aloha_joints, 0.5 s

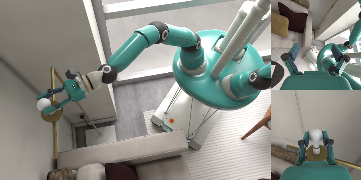R joints 3 34 53 68 -21 92, 770 -430 1394, 91 -42 4, -42 -91 0, 40. L joints 28 -9 87 36 94 118, 367 288 1335, 36 -72 -60, -67 -64 37, 96. Torso joints 580. Camera 800 -41 2063, -33 -23 -91, -56 83 -1
[0.485, -0.156, 1.511, 0.625, 1.649, 2.055, 1.00, 0.061, 0.598, 0.925, 1.180, -0.361, 1.603, 0.42, 0.580]

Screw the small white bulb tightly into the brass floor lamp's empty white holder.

[0.486, -0.159, 1.514, 0.626, 1.649, 2.054, 1.00, -0.050, 0.802, 0.621, 1.321, -0.755, 1.392, 0.32, 0.580]
